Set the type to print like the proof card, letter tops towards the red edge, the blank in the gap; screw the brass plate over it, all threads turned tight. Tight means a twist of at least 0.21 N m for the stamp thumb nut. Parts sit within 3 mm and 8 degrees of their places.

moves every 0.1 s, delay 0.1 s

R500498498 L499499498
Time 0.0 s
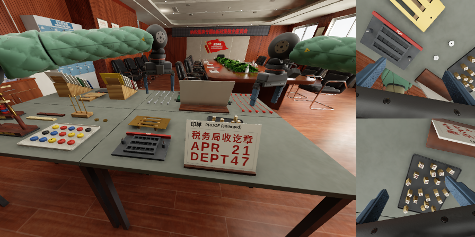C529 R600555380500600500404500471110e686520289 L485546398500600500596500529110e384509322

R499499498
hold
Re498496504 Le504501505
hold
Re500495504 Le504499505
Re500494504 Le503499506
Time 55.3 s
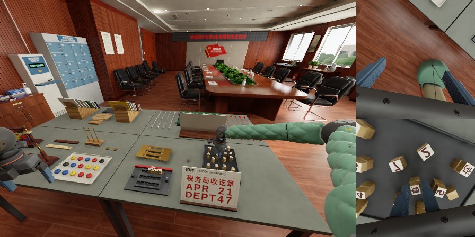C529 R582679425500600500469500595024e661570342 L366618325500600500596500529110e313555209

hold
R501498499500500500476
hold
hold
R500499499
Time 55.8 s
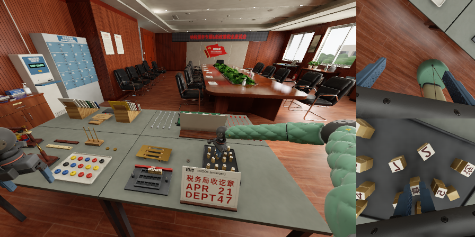C529 R583680426500600500469500595015e661570342 L366618325500600500596500529110e313555210

R500498499
R500491499
R500482499
R500471499e501490500
R497464498e501488500
R483464495500501500500e496489505
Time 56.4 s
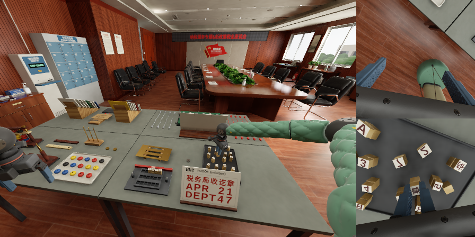C529 R582671425500600500469500595015e663567341 L366617325500600500596500529110e313555209

R468471492500503500500
R454481488500504500500
R449489487500505500500
R445494486500505500500
R445497486500505500500e469500528
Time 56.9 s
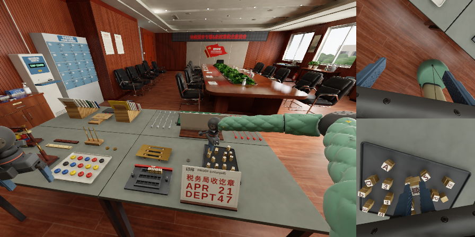C529 R565660421500600500474500597015e658563346 L366617325500600500596500529110e313555210

R446498485500505500500e467500528
R445498485500506501500e463502529
R446499485500506501500e462504528
R446499486500505500500e460502528
R445499486500505500500
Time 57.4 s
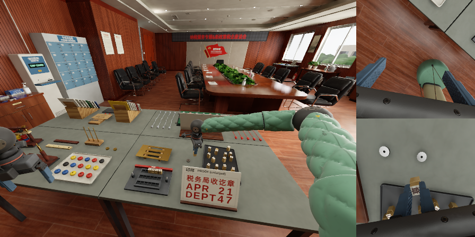C529 R533660413500600500485500599015e643563358 L366617325500600500596500529110e313555209

R446498486500505500500
R445498485500505501500
R447499485500505501500e454504523
R447499486500505501500
R446499486500505500500
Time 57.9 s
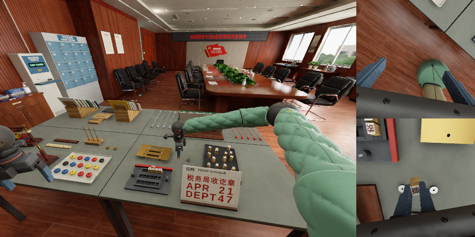C529 R508659407500600500493500600015e623563370 L366616325500600500596500529110e314555209

R446499486500506500500
R446499486500506500500e447505517
R447498486501505501500
R446498486501505501500
R446500485500505501500
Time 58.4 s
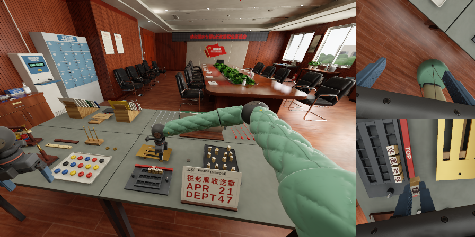C529 R476660399500600500504500600015e598566379 L366617325500600500596500529110e314555209

R447502486500505500500
R452505487500505500500e446509506
R458506489500504500500
R472507493500503501500
R487508496
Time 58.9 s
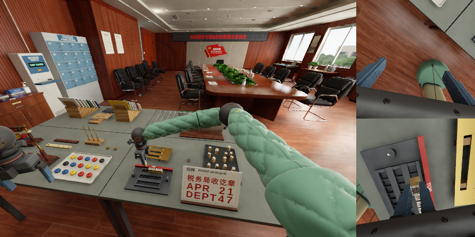C529 R452662393501600499512500599015e573569383 L367617325500600500596500529110e314555209

R497505498
hold
hold
hold
hold
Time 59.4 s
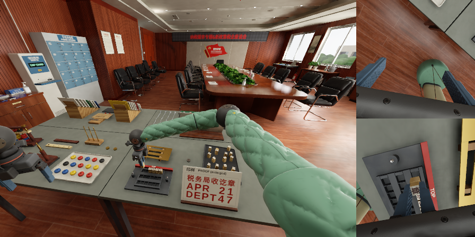C529 R449665392500600500513500599015e570571383 L367617325500600500596500529110e314555209

hold
R502499499
hold
hold
R502498500
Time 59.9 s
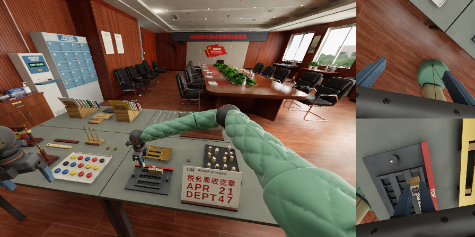C529 R449665392500600500513500599015e570571383 L367617325500600500596500529110e314555209

hold
hold
R501510499501500500500
R501520499
R501523498
